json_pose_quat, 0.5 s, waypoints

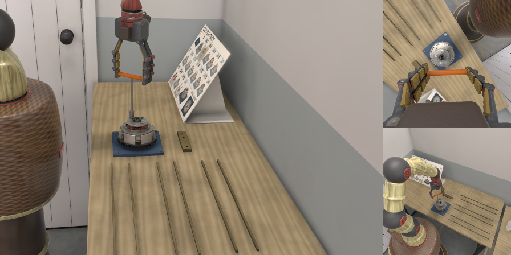R 415 83 1055, 0 0 -100, -88 47 0, 93. Base. Camera 469 -1273 1544, 10 89 -44, 100 -8 6
{"arm": {"position": [0.415, 0.083, 1.055], "rotation": [0.002, -0.513, 0.858, 0.000], "gripper": 0.093}, "base": [0.000, 0.000, 0.000]}

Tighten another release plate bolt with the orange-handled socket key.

{"arm": {"position": [0.415, 0.082, 1.054], "gripper": 0.113}}
